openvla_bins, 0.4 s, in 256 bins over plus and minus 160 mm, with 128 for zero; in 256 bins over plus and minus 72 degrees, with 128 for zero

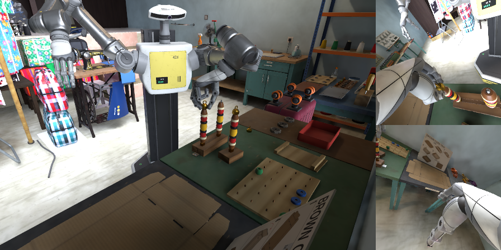R -448 -174 847, -1 89 45, 35 42 -84, 104, tips 9 -10 133, 25 112 135, 7 113 135, -11 113 131. L 64 -74 827, -2 90 44, 98 9 -15, 17, tips 16 -35 134, 26 -68 135, 7 -67 135, -11 -46 61. Base. Camera 1305, 1 -90 -44

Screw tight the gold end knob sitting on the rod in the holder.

128 128 128 128 128 128 255 128 128 128 128 128 128 128 128 128 128 128 128 128 128 128 128 132 130 5 128 128 128 128 128 128 128 128 128 128 128 128 128 128 128
